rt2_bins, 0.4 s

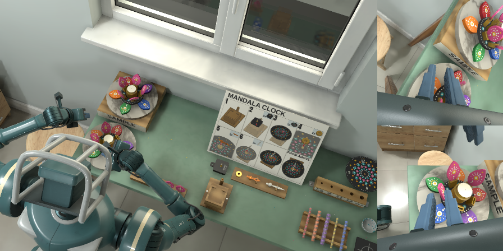R 373 85 130, 26 70 -67, 93 1 37, 16. L 487 239 124, 59 -19 -78, 29 -86 42, 16. Base. Camera -296 -405 1759, 48 13 -87, 36 -93 7

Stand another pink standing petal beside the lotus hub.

0 128 80 127 117 144 123 146 128 128 128 128 128 128 218 128 128 128
